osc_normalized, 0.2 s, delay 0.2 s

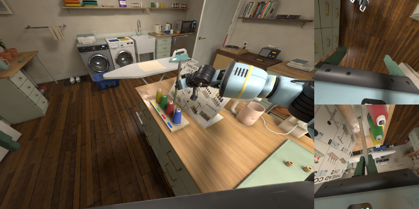R 678 -188 221, 70 27 -66, -36 93 0, 11. L 281 396 311, 0 0 -100, -43 90 0, 110. Base. Camera 147 -8 566, 74 -7 -67, -10 -100 0

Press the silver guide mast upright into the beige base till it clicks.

[-0.002, 0.001, -0.001, 0.000, 0.000, 0.000, 1.00, 0.000, 0.000, 0.000, 0.000, 0.000, 0.000, -1.00, 0.000, 0.000, 0.000]
